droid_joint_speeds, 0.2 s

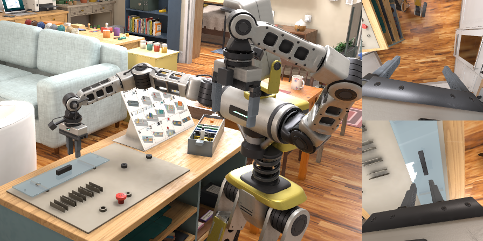R joints 100 70 -123 62 -76 72 -27, 433 -568 98, 0 0 -100, 28 -96 0, 32. L joints 154 36 -122 78 -45 111 -144, 392 242 511, 0 0 -100, 0 100 0, 110. Torso joints 449. Base. Camera 1121 978 878, -58 -74 -35, -80 60 5

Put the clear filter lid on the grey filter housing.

[-0.54, -0.68, 0.15, -1.01, 0.45, -0.09, -0.48, 0.70, 0.01, 0.00, 0.00, 0.01, 0.00, 0.00, 0.00, 0.00, 0.000, 0.000, 0.000, 0.00]
